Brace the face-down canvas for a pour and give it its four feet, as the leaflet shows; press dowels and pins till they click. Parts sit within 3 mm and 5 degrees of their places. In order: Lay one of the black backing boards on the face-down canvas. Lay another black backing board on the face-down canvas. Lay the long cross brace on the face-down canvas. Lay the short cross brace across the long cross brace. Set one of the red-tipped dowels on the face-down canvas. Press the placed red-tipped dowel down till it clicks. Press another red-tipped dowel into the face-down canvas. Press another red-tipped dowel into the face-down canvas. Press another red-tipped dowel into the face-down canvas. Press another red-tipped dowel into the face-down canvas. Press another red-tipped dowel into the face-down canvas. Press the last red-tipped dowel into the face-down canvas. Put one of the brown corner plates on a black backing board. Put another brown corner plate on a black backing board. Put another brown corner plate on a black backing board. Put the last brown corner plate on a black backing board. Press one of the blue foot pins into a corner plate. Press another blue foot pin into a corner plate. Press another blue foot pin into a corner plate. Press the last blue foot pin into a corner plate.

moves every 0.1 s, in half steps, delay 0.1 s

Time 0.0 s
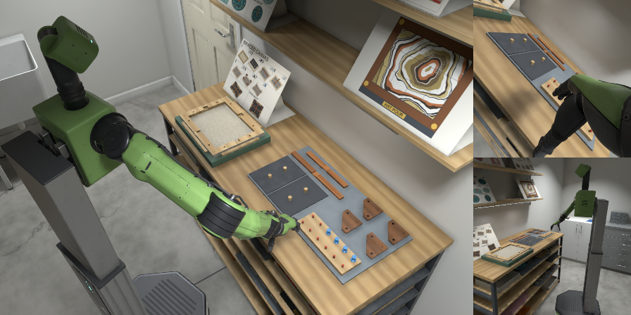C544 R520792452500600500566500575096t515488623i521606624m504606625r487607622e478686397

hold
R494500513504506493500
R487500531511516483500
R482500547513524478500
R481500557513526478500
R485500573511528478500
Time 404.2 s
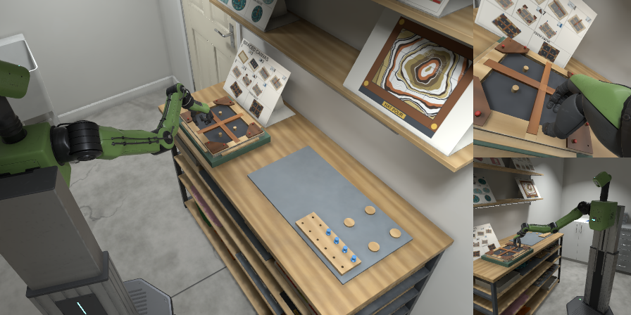C544 R441794619495600497593506537028t515525624i523568626m506568625r490540566e411750537

R469498532503464494500
R467500531503464494500
R465500532503464492500
R465500532503464492500
R463498533503466492500
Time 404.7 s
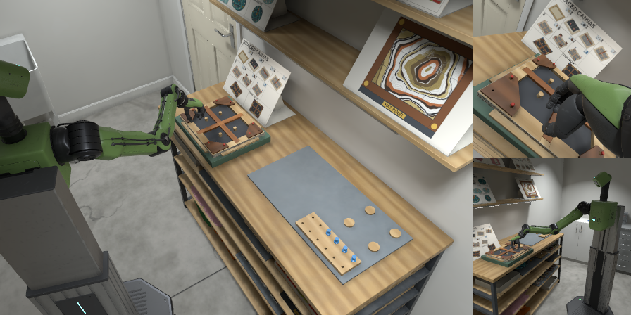C544 R434793627502600498577499564028t515525624i523568626m506568625r490540566e408751537

R460500532503466492500
R458500531502466490500
R455500530502466490500
R458500528503468489500
R473500518503480494500
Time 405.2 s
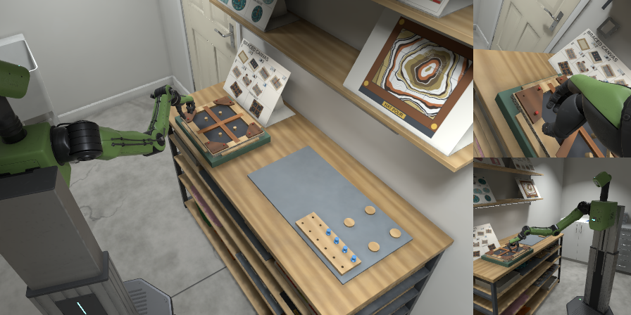C544 R422793636512599502549492587028t515525624i523568626m506568625r490540566e402753540

hold
hold
hold
hold
hold
B500500494
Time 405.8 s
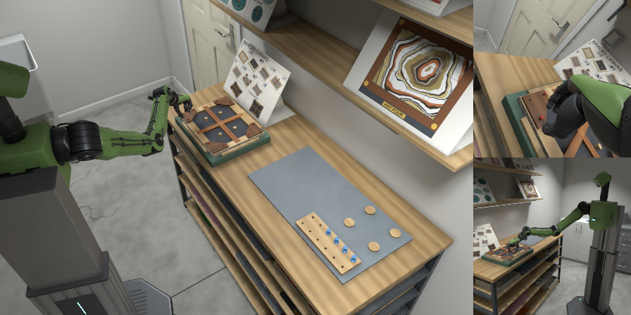C544 R421793637513599504547491588028t515525624i523568626m506568625r490540566e401753540

B500500484
B500500472
R504500498 B500500461
B500500451
B500500442
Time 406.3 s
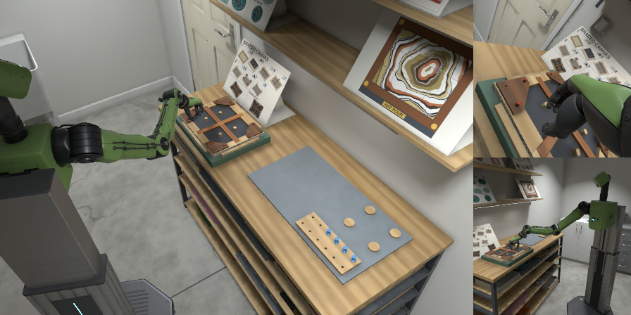C544 R442793625513599502557491582028t515525624i523568626m506568625r490540566e410753531

B500500435
R502498499 B500500430
B500500426
R501500499500500500500 B500500423
B500500422
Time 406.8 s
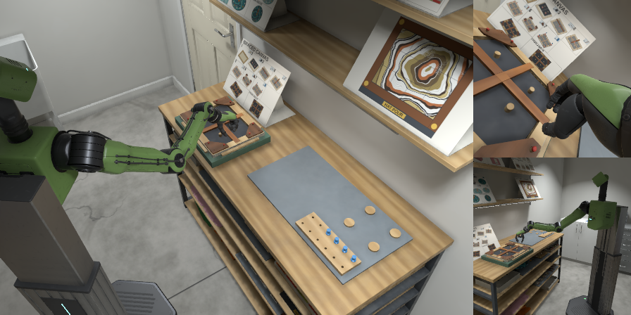C544 R479793594513599499575491566028t515525624i523568626m506568625r490540566e424753513

B500500424
R498498499 B500500427
B500500432
B500500438
B500500445
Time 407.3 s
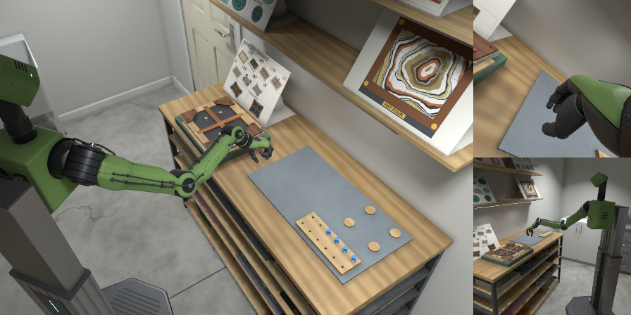C544 R511793548512599495590491542028t515525624i523568626m506568625r490540566e436753485

R499500502 B500500455
B500500465
R497498501 B500500476
R497498501 B500500487
R499498504 B502500493
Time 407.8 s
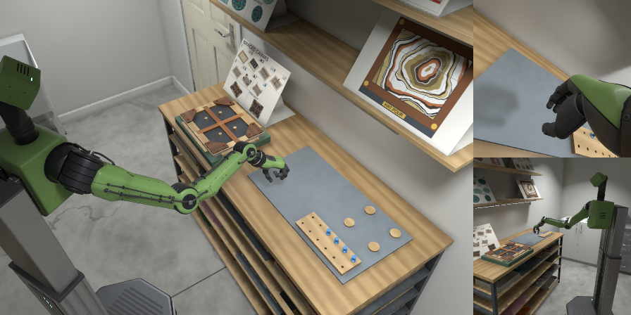C544 R522793522512599494595491529028t515525624i523568626m506568625r490540566e439753468

B510500486
B522499471
R504504499 B534499456
B543498446
B549497437
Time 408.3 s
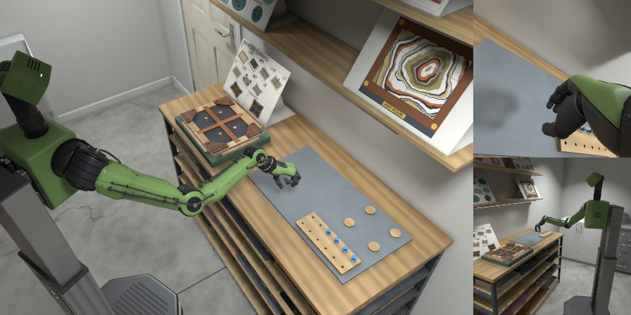C544 R534793511511599492598491519028t515525624i523568626m506568625r490540566e445753466

R502502498 B552497432
B553497432
B550497434
B545497440
B538498451
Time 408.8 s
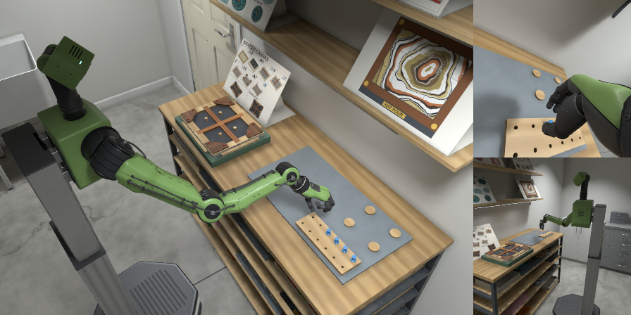C544 R562794476508599489599491491028t515525624i523568626m506568625r490540566e464753457

R496498500 B528499466
B516499480
R496494501
R494494501
R496496501
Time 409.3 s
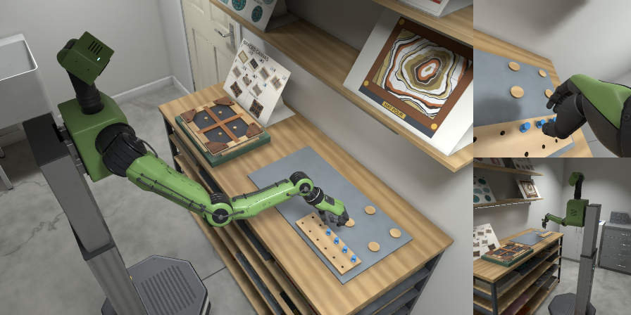C544 R567793468508599489598491485028t515525624i523568626m506568625r490540566e469753455

hold
hold
hold
hold
hold
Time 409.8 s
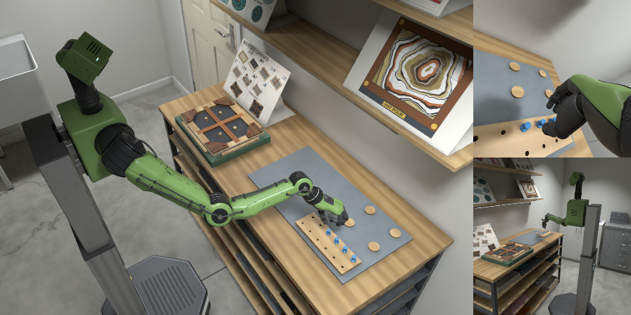C544 R567793467507599489598491485028t515525624i523568626m506568625r490540566e469753454

hold
hold
R498520514500494500500 B500500500
R496540525500490500500
R497554519500490500500
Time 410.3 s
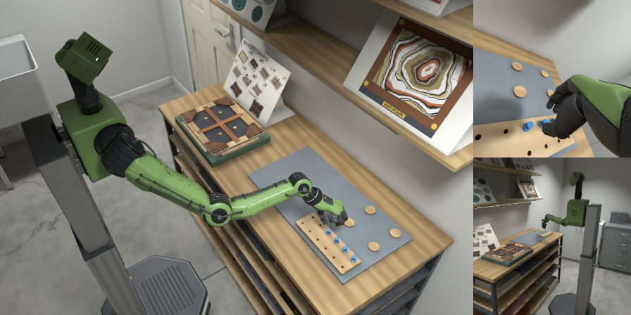C544 R567796469508599490599491488028t515525624i523568626m506568625r490540566e468754455

R499556506500492500500
R500550500500494500500
R498538500500496500500
R498526502
R498520502500498500500
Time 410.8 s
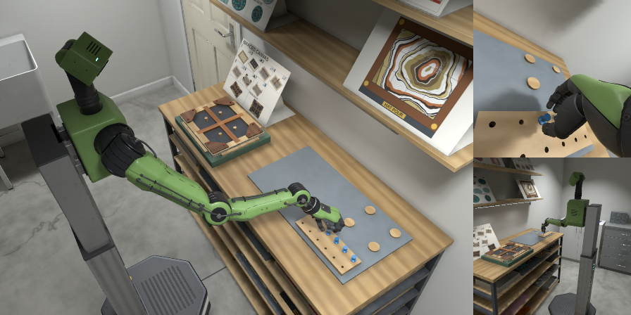C544 R566809471508599490599491494028t515525624i523568626m506568625r490540566e467755458

R500514500
R500510500
R500504500
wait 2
Rt500506500i500494500m500495500
hold
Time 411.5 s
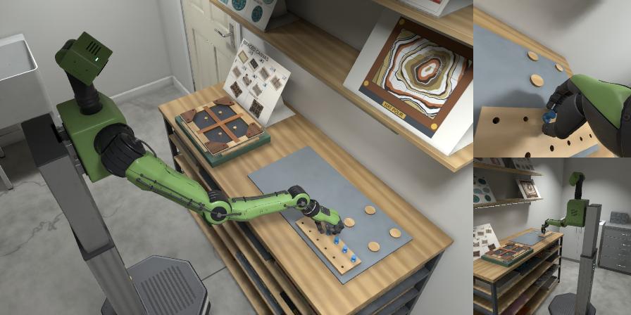C544 R566812471508599490599491494028t515525624i523568626m506568625r490540566e467755459

Ri500494500m500495500
Rt500505500i500494500m500495500
Rt500504500i500494500m500495500
Rt500504500i500494500m500495500
Rt500505500i500494500m500495500
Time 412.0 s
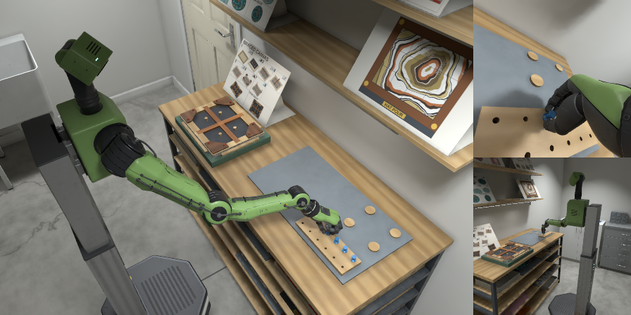C544 R566812471508599490599491494010t515534625i524558626m506560625r490540566e467755459

Rt500505500i500494500m500495500
Rt500505500m500495500
Rt500502499i500497499m500499499
Rt501506498i499496498m500498498r500500499
Rt501509497i499496498m500497498r500500497
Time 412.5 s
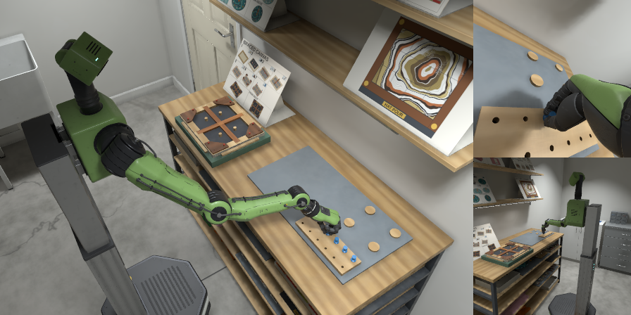C544 R566812471508599490599491494003t515536625i524552626m506556626r490540566e467755459

R500494500
R500484500m500496499r500500497
R500470500498500498500i499496499r500500497
R500458502
R498450516498498498500m499496498r500500497
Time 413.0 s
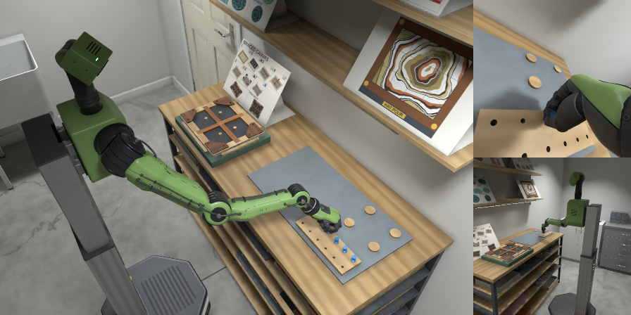C544 R566807471509599489599490494001t515537624i524552626m507556626r490540562e467756457

R496446541498492500500
R494450568498486502500
R492458586500482502500r500501498
R491464592502482502500
R489464589504482501500
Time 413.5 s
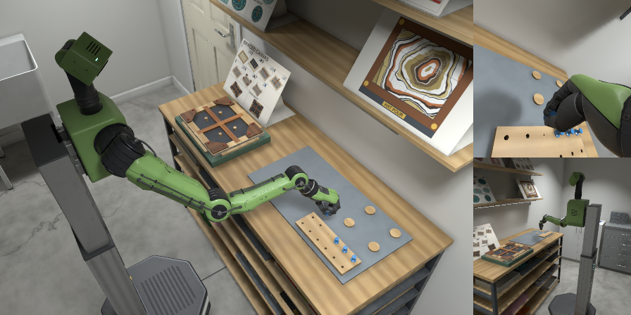C544 R565795484510599489600491504001t515537624i524552626m506555625r490541559e467755462

R492472568502486500500r500501499
R495488533
R499498508500498500500
hold
hold
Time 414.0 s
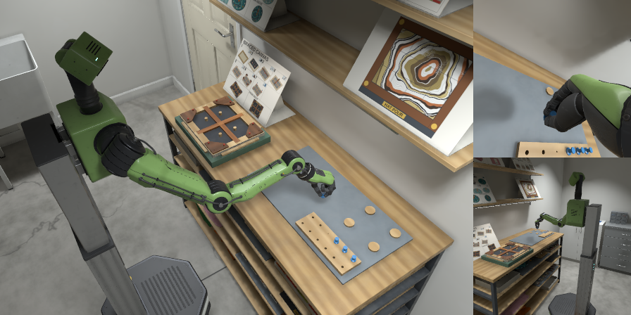C544 R564790498510599492599491514001t515538624i524552626m506555625r490542557e468755469

hold
hold
hold
hold
B500500503
R498500502 B500500512
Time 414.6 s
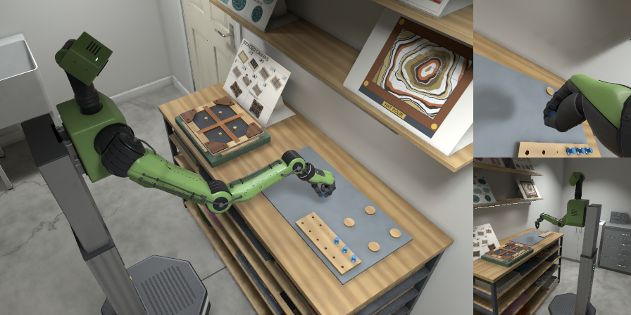C544 R564790498510599492599491514001t515538624i524552626m506555625r490542557e468755469

B500500524
R499500504500500500500 B500500537
R500500504 B500500548
B500500557
B500500565
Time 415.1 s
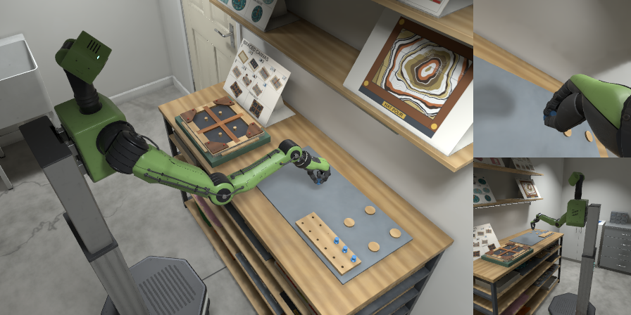C544 R561790523511599493596491526001t515538624i524552626m506555625r490542557e470755485

B500500570
R498500502 B500500574
B500500576
B500500575
B500500571
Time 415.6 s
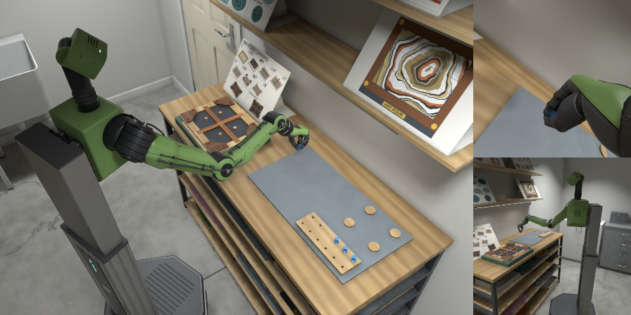C544 R547790570512599496587491549001t515538624i524552626m506555625r490542557e469755508

B500500566
B500500559
R500498500 B501500550
B501500540
R501500498 B500500528
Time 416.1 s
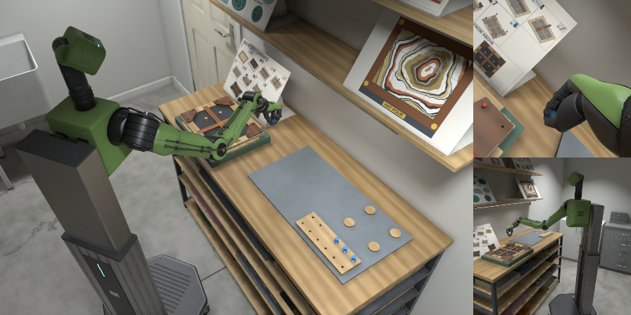C544 R523790610513599499572491568001t515538624i524552626m506555625r490542557e462755532

R501500498 B500500515
R502500497
hold
hold
hold
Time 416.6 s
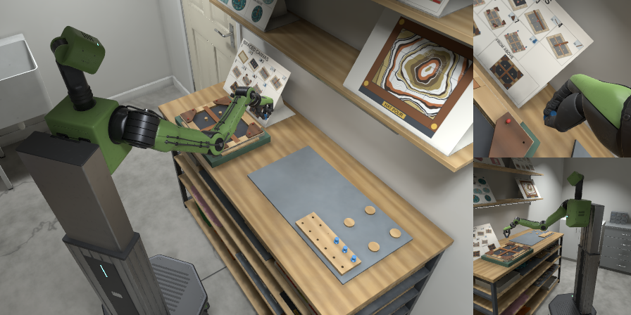C544 R517790619513599500569491572001t515538624i524552626m506555625r490542557e460755537

hold
hold
R472502484500498500500
R449506468500496500500
R454520471500496500500
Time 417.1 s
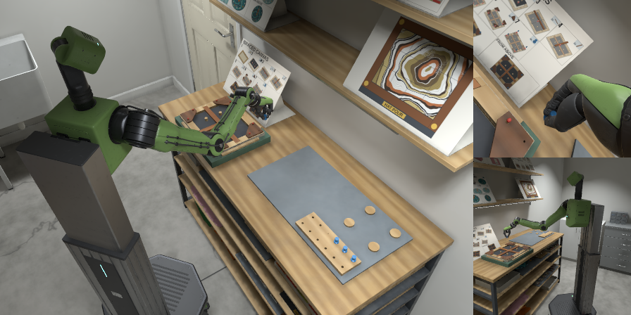C544 R513791616513599500568491573001t515538624i524552626m506555625r490542557e457760532

R477530484500496500500
R491524495
hold
hold
hold
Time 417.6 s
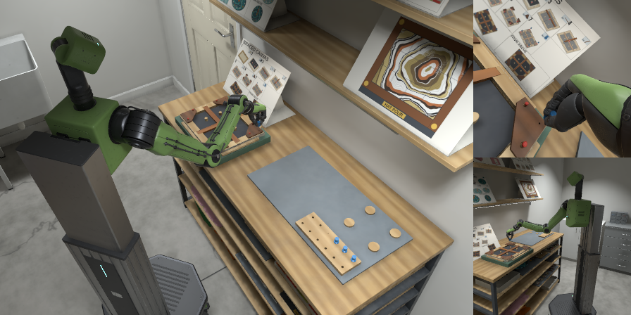C544 R509795613513599500566491574001t515538624i524552626m506555625r490542557e456763529

hold
hold
R500508500
R501514498
R501516498
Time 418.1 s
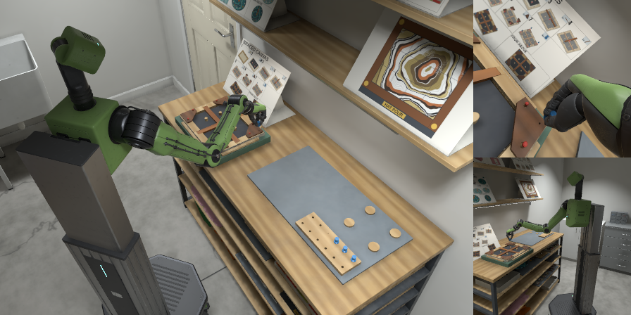C544 R509796613513599500566491574001t515538624i524552626m506555625r490542557e456763529

R500512500
R500510500
R500508500
R500508500
R500506500500498500500
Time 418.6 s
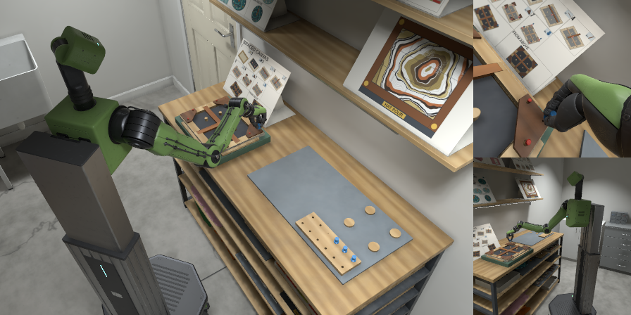C544 R509799613513599500566491574001t515538624i524552626m506555625r490542557e455763529

R498504499
hold
hold
hold
R500506500
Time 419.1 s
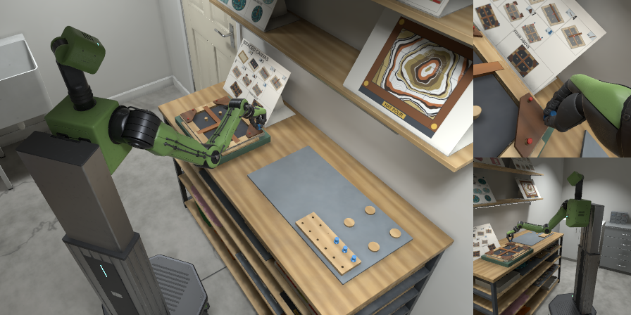C544 R509800613513599500566491575001t515538624i524552626m506555625r490542557e455763528

R500512500t500507497i498496498
R498516499
R498520499
R499524497497498501500
R499526497
